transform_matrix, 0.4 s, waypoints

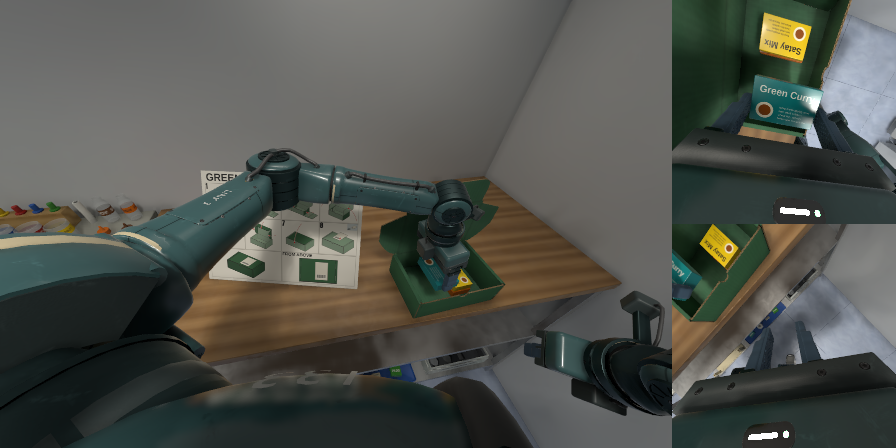R 385 -205 142, 44 5 -90, 10 -99 -1, 32. L 504 -15 117, 14 -14 -98, -75 -66 -1, 84. Base. Head 28 42. Camera 103 39 557, 66 35 -67, 47 -88 0
right matrix: 0.891 0.100 0.443 0.385 0.087 -0.995 0.049 -0.205 0.445 -0.005 -0.895 0.142; gripper: 0.032
left matrix: 0.646 -0.750 0.139 0.504 -0.737 -0.661 -0.142 -0.015 0.199 -0.011 -0.980 0.117; gripper: 0.084
base: 0.000 0.000 0.000
head: 0.488 0.735

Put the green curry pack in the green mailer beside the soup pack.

right matrix: 0.891 0.100 0.443 0.385 0.087 -0.995 0.049 -0.205 0.446 -0.005 -0.895 0.143
left matrix: 0.647 -0.749 0.143 0.515 -0.735 -0.662 -0.145 -0.004 0.204 -0.011 -0.979 0.099; gripper: 0.082
head: 0.487 0.735
